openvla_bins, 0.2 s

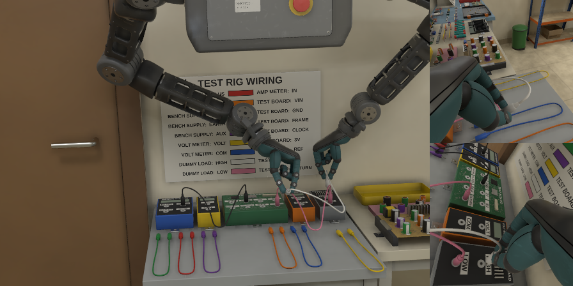R 321 91 1730, 4 97 24, -93 -5 37, 0, tips 15 37 124, 16 53 126, 7 45 64, -10 42 57. L 186 115 1533, 5 95 -29, -100 4 -4, 0, tips 15 -35 124, 16 -56 126, 6 -45 62, -10 -43 56. Base. Camera 610, -4 -97 -23

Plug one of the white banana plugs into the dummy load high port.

128 128 128 128 128 128 0 128 128 128 128 128 128 128 128 128 128 128 128 128 128 128 128 128 128 0 128 128 128 128 128 128 128 128 128 128 128 128 128 128 128
